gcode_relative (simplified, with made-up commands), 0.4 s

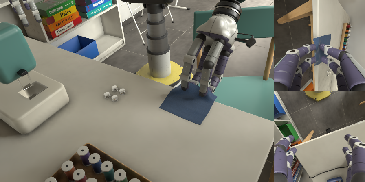R 649 -398 134, 0 0 -100, 53 85 0, 202, tips 29 -117 235, 29 116 235, -29 116 235, -29 -116 235. L 834 493 18, 75 -16 -64, 63 -13 77, 4, tips 29 11 235, 29 -18 235, -29 -18 235, -29 18 235. Camera 1421 633 516, -66 -41 -64, -43 89 -13

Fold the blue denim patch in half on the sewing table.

T2 G91 G1 X-3.3 Y0.5 Z-2.1 A0.0 B0.0 C0.0 S0.0
T2 M100 (thumb) 0.0 -3.5 0.0
T2 M100 (index) 0.0 6.1 0.1
T2 M100 (middle) 0.0 6.0 0.1
T2 M100 (ring) 0.0 -7.1 0.1
